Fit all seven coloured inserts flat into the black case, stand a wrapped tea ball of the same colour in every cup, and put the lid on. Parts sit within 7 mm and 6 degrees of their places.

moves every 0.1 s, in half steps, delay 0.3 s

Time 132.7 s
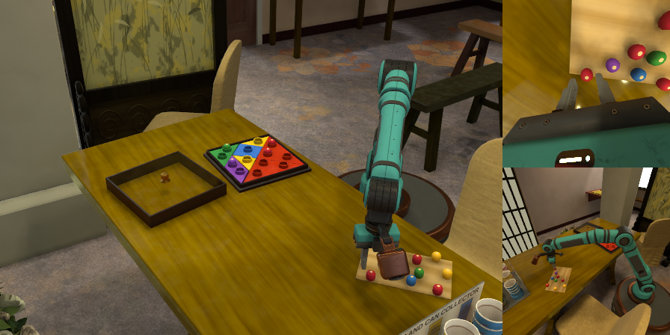C531 R580751532500600500600500504035

hold
hold
hold
R501496504
R501494504
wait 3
R499506504
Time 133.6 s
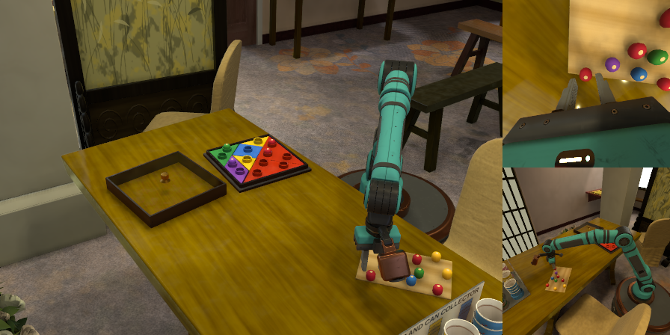C531 R581751532500600500600500504035

R499514506502500498500
R499520506
R499520504
R501514504
R500508502
R500502502
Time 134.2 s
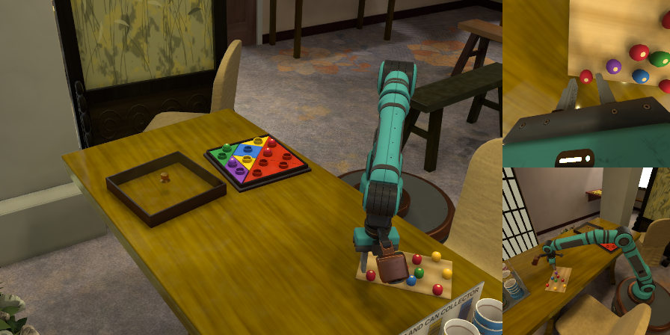C531 R580753532501600500600499504035

R500500502
R500498502500500502497
hold
hold
R500498502498500500497
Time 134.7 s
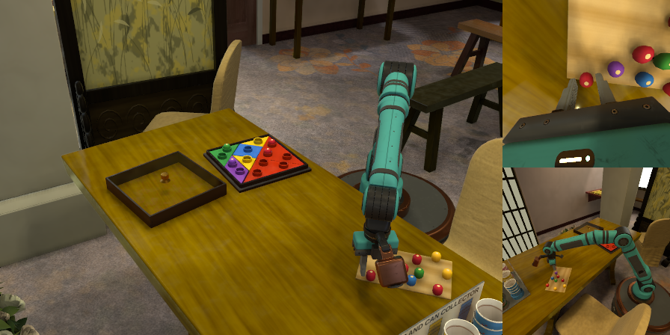C531 R580756532501600501600499504035

hold
R501496504500500500497
hold
R500496502500500500497
hold
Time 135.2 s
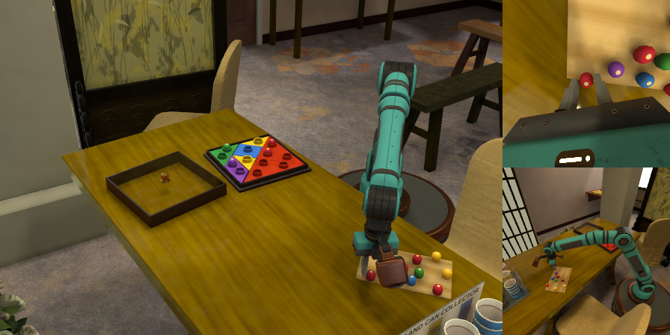C531 R580756532500600500600500504029

hold
R498492502
R499484504
R496470513
R494456530
R484446556
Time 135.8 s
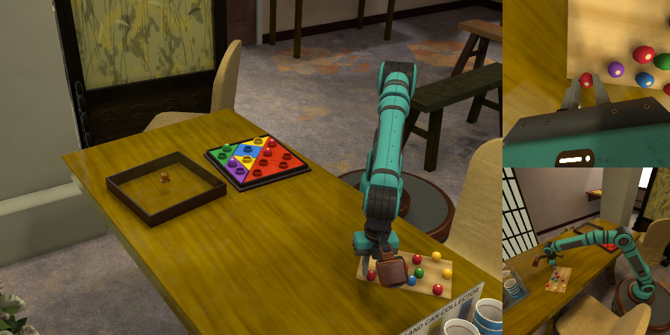C531 R580756532500600501600500504025

R476444584
R468454606
R464468619
R463482625
R463490625
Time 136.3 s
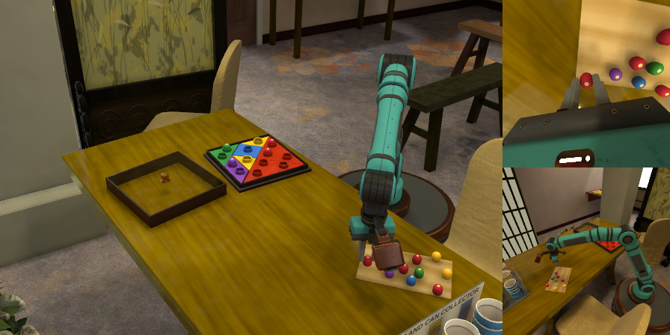C531 R578747541500600500600500504025

R461496626
R461496626
R463498625
R463496625
R463496625
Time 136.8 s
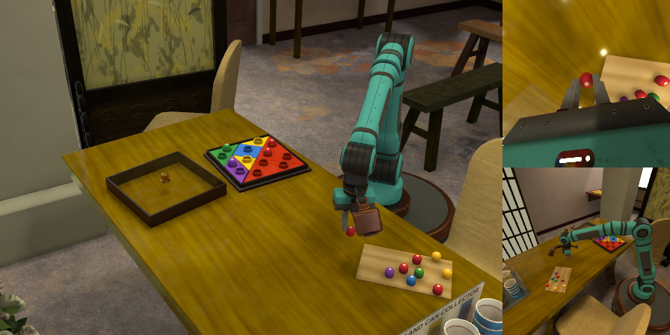C531 R569743568500600500600500504025

R463496625
R463496625
R463498623
R461498624
R461498626
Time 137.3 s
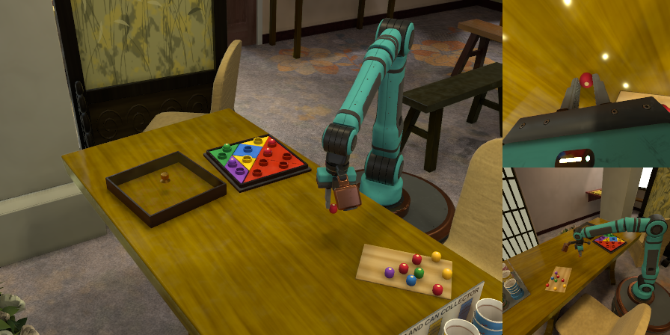C531 R561743597500600500600500504025

R461496626
R463496625
R463496623
R463498625
R463498625
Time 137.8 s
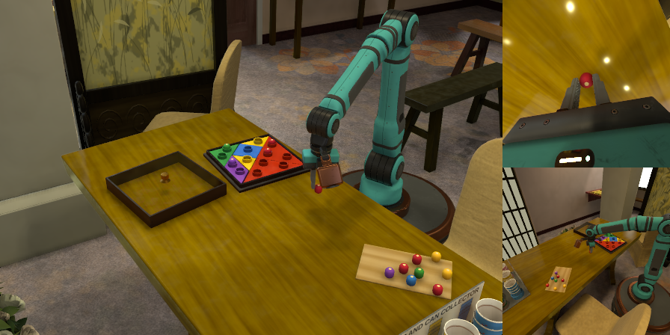C531 R552743625500600500600500504025

R461496624
R461496624
R461498624
R463498625
R463500623
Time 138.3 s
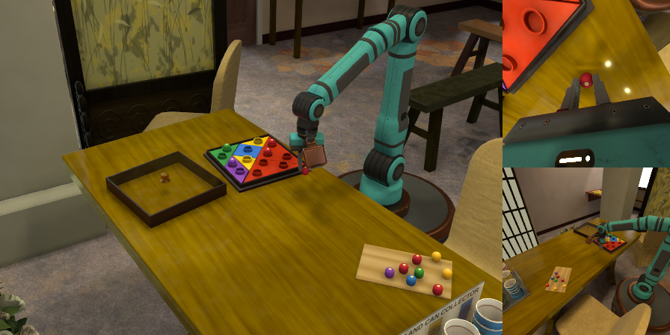C531 R544743653500600500600500504025

R466504617
R467508604
R475512580
R484512552
R491508526
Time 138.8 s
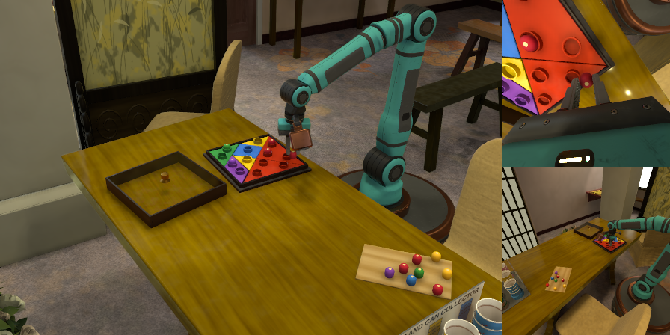C531 R535744681500600499600500504025

hold
hold
hold
hold
hold
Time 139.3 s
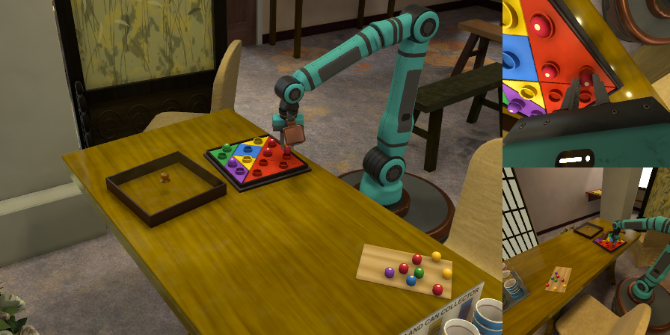C531 R531746693500600500600500504025

R502498500
R504498499
hold
R502498500
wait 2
R502508500500500498500
R502518498
R502524498
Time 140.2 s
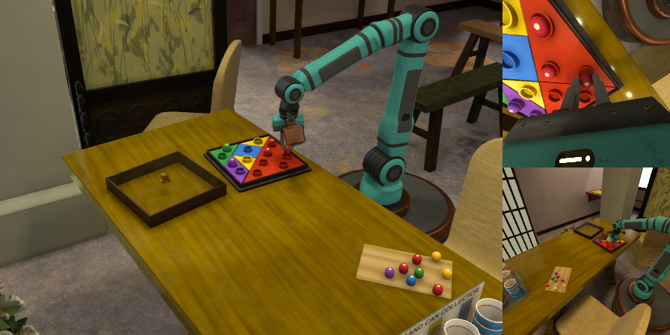C531 R531746693500600500600500504025

R502524500
R502518502
R500512502
R500504500
R500504500500500500510
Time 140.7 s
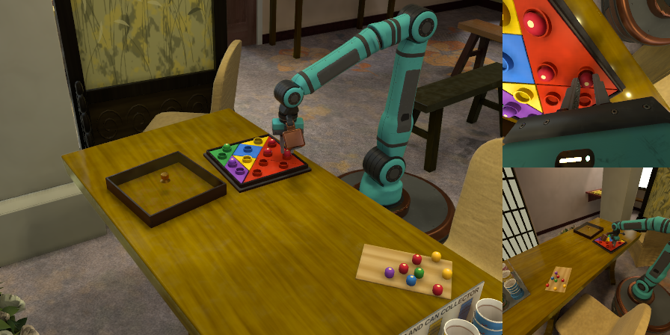C531 R531750692501600500600499504025

hold
hold
R502496502
R502494502
R502490502
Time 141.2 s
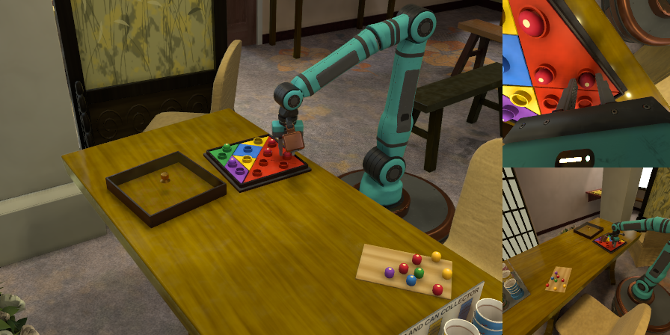C531 R531752692501600500600499504035

R502484500
R502474500
R502468498
R506468491
R516476479
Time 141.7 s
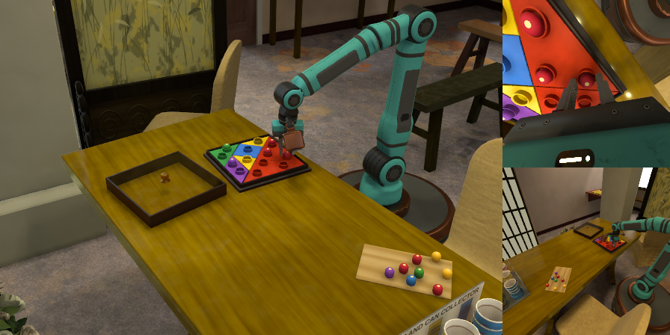C531 R531751692501600500600499504035

R531484451
R545492426
R559496405
R565498396
R568498389
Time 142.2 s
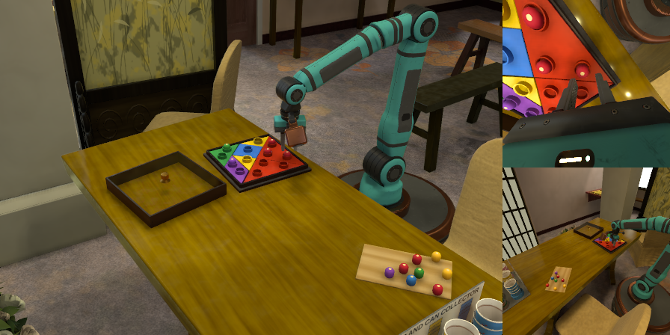C531 R534746688501600500600499504035

R570498387
R570498387
R570498389
R570500389
R570498387
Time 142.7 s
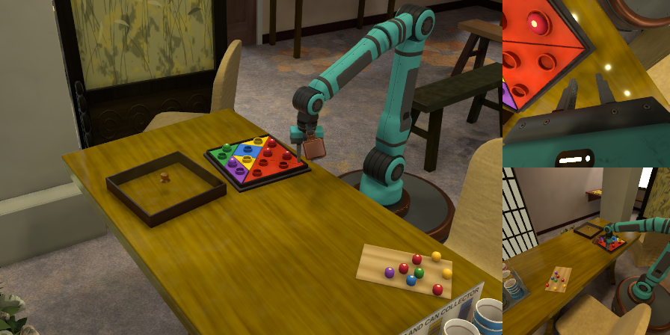C531 R548745665500600501600499504035

R568498387
R568498387
R568498387
R570500387
R570498387
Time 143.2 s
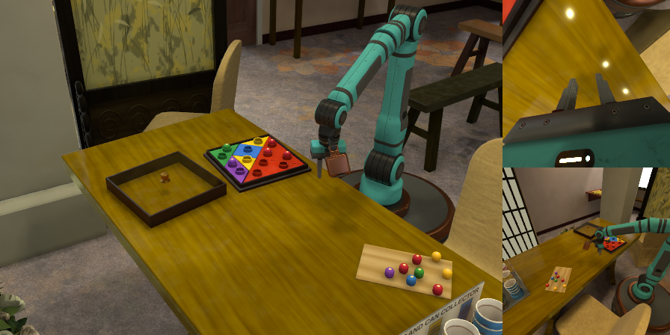C531 R563745639500600501600500504035

R570500389
R568498389
R568498387
R568498387
R568500387
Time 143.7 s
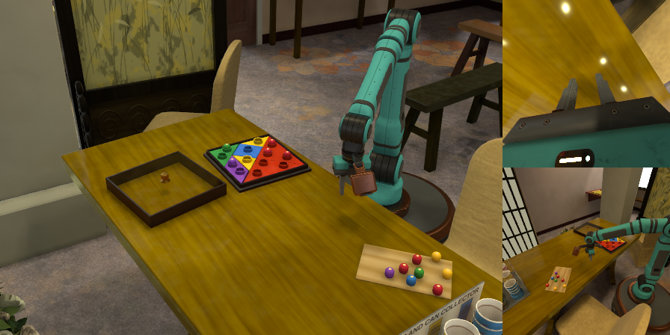C531 R578745613500600501600500504035

R568498389
R568498389498500500500
R568498389
R568500389
R566504389
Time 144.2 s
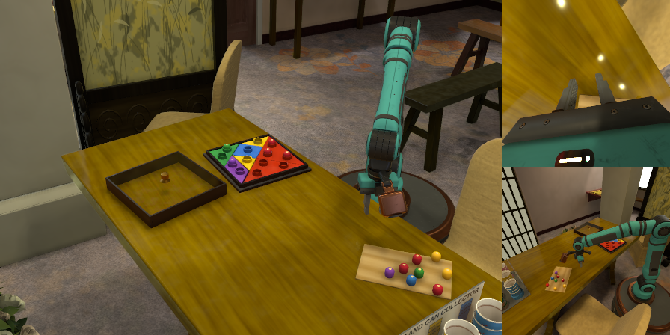C531 R594745587500600501600500504035

R565508392
R561516403
R553522416
R536522442
R520516468
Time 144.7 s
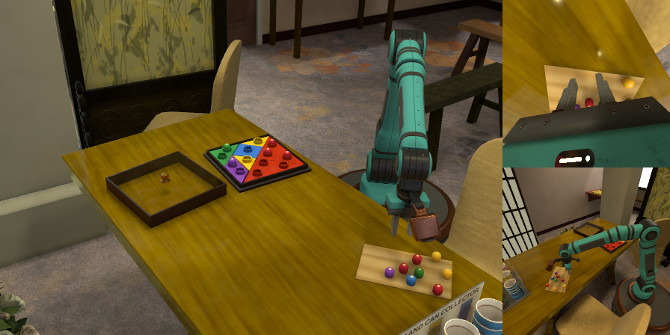C531 R609746561500600501600500504035

R508508488
hold
hold
hold
hold
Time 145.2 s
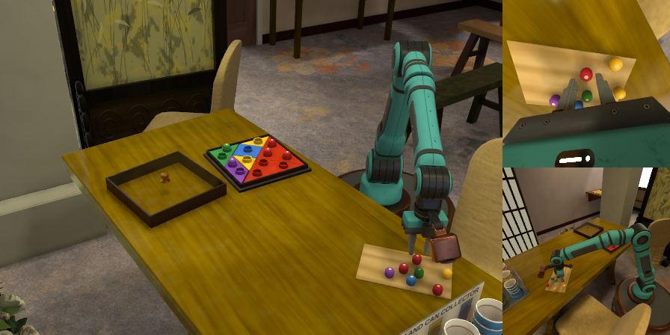C531 R616751548500600500600500504035

hold
R499496504
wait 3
R501506504
R499514506
R499520506
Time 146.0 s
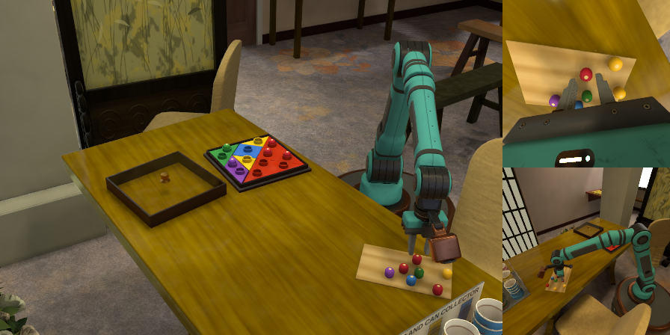C531 R616751548500600500600500504035

R499518504
R501512504
R500508502
hold
R500500502
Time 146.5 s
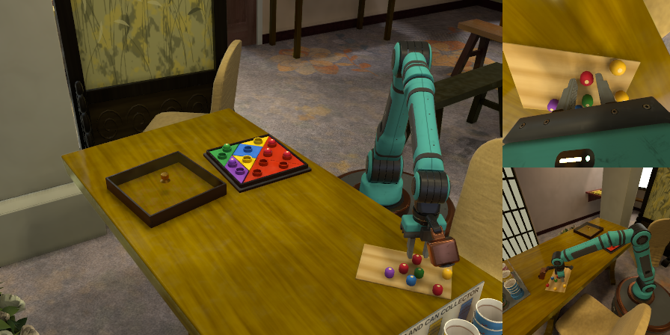C531 R616755549500600500600500504035

R500498502500502500497
hold
R500498502500500500497
hold
R500496502500500500497
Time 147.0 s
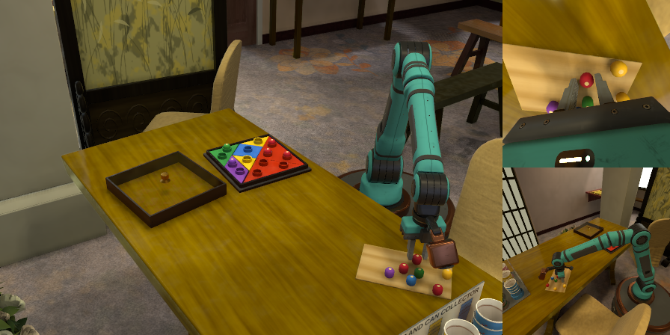C531 R616756549500600500600500503032

hold
R500496502500500500497
hold
R501496504
R501488504
R497476507
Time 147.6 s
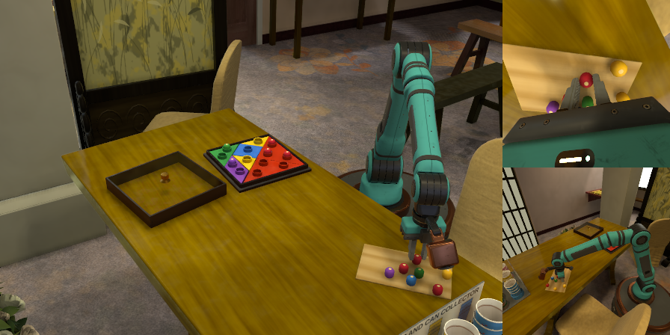C531 R616756549500600501600500503025

R487460517
R474450534
R453446560498500500500
R436448582
R425462596
R420476601
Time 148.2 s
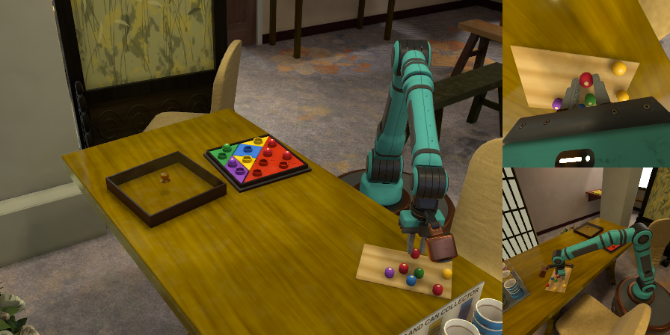C531 R614751551500600501600500503025

R418490603
R418494603
R418496603
R418496603
R418498603
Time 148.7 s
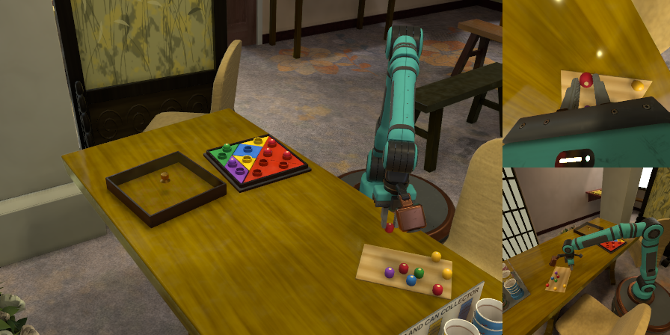C531 R598743572500600500600500503025

R418498603
R418498603
R418496603
R418496603
R416496604
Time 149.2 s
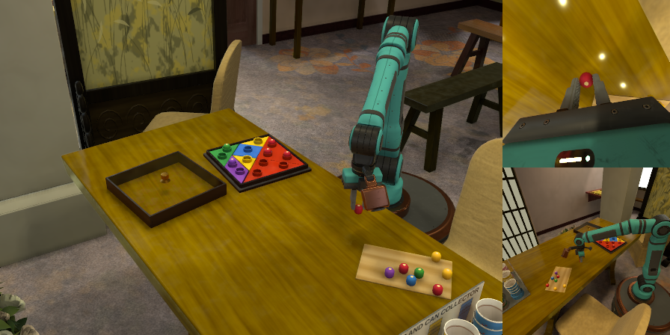C531 R579743595501600499600499503025

R416498604
R416498604
R418498603
R418496601
R418498601
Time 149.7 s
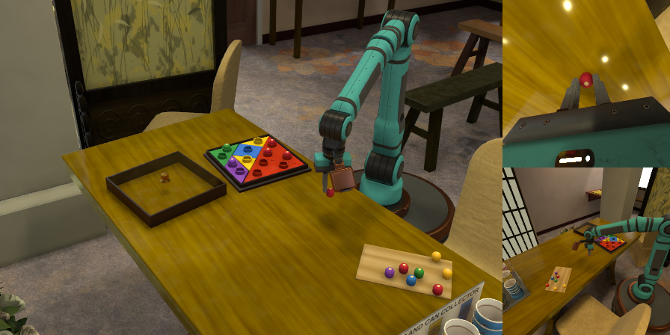C531 R560743619501600499600499503025

R416496602
R416498604
R416498604
R418498603
R416498602
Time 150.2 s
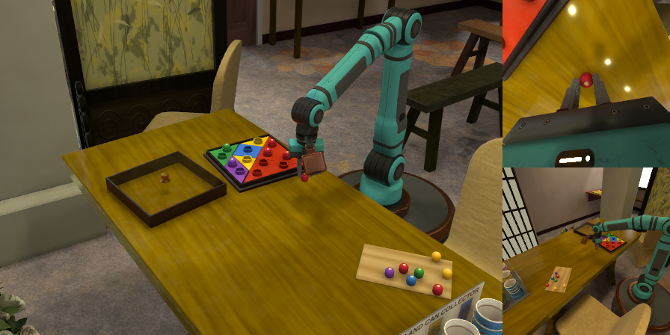C531 R541743642501600499600499503025

R416500602
R417502599
R426506592
R436510580
R456512555
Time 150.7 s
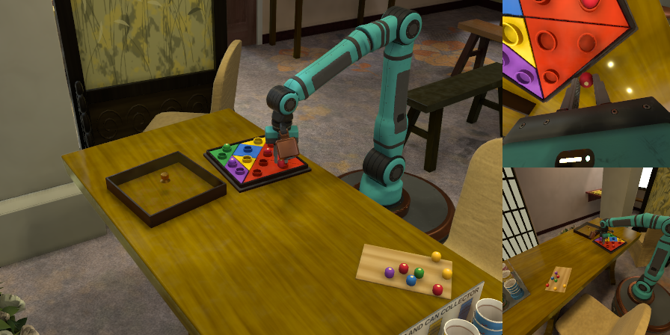C531 R522743665501600499600499503025

R474510532
R488504512
hold
hold
R502498500
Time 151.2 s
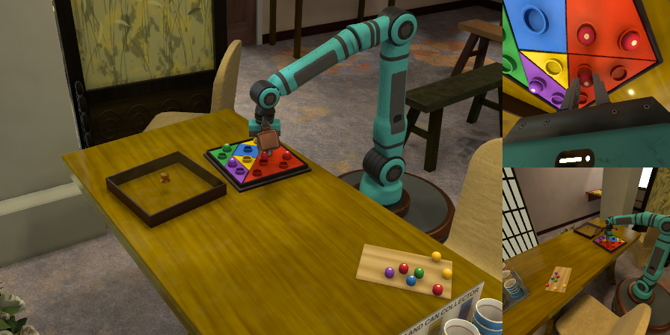C531 R510746681501600499600499503025

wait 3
R504498499
hold
R504498497
R502498500
hold
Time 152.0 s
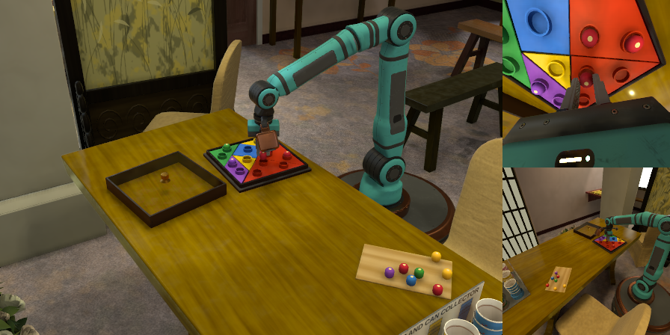C531 R509746682500600500600500503025

hold
R502508500
R502518498
R502524498
R502522498
R502516500
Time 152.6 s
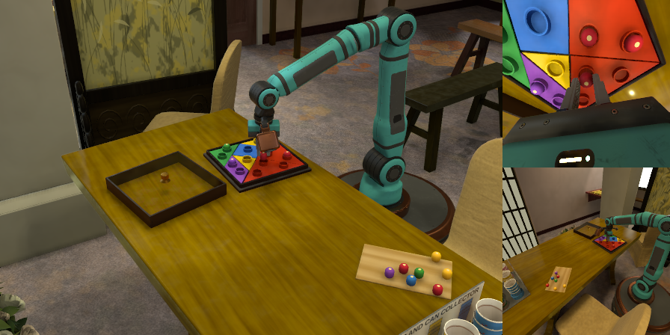C531 R509747681500600500600500503025

R502510500
R502504502
R502502500500500500510
hold
hold
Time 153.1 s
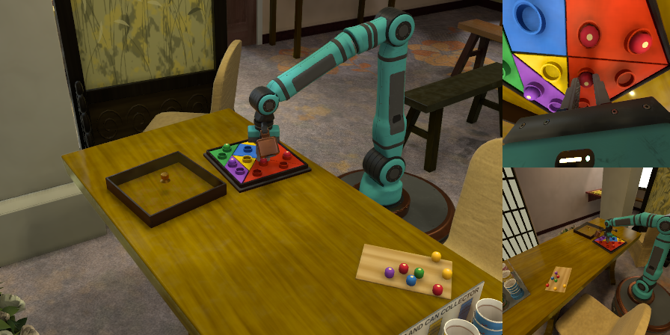C531 R509751681500600500600500503025

hold
R502496502
R502488502
R502478502
R502464500
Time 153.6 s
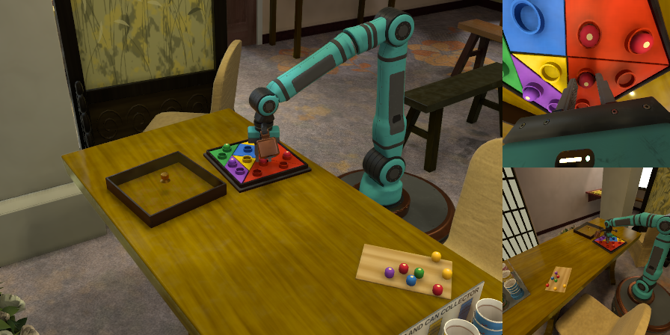C531 R509752681500600500600500503035

R503454495
R513448481500502502500
R523446463500504500500
R539454437500504500500
R549466417500506500500
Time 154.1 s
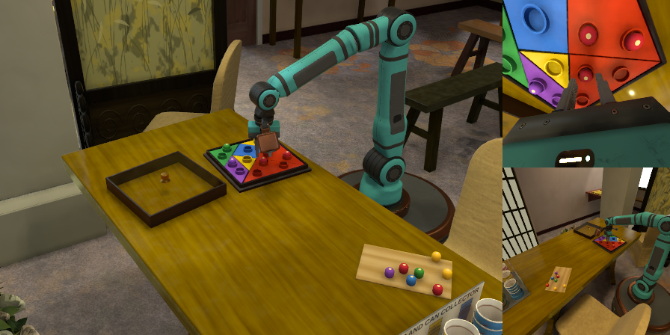C531 R509746680500600500600500503035

R557480403500506500500
R562490398500506500500
R563498396500506500500
R565498396498506500500
R563498396498506500500
